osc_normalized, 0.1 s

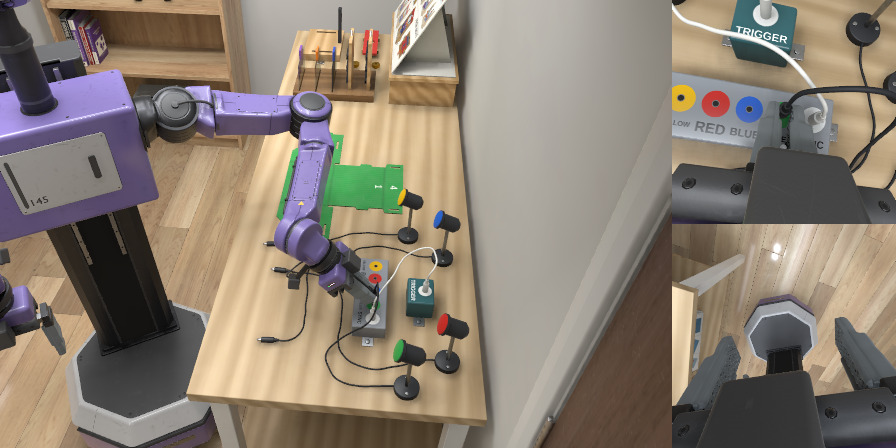R 521 -107 248, 0 0 -100, 0 -100 0, 94. L 509 495 70, 33 57 -75, 87 -50 0, 10. Base. Camera 1169 121 1013, -65 30 -70, 42 91 0

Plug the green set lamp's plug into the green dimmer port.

[0.000, 0.000, 0.000, 0.000, 0.000, 0.000, -1.00, 0.000, 0.001, -0.015, 0.000, 0.000, 0.000, 1.00, 0.000, 0.000, 0.000]
